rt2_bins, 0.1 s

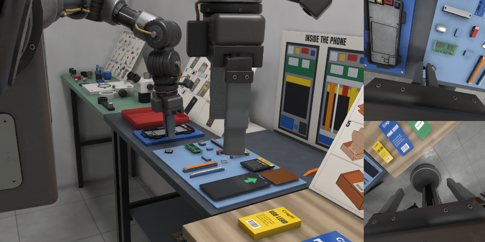R 318 -161 1061, 0 0 -100, -31 -95 0, 110. L 455 437 832, 9 1 -100, 12 -99 0, 8. Base. Camera 135 -508 1188, 34 89 -30, 94 -35 1

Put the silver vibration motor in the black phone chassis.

0 128 128 128 128 128 128 0 123 144 128 129 122 128 235 128 128 128
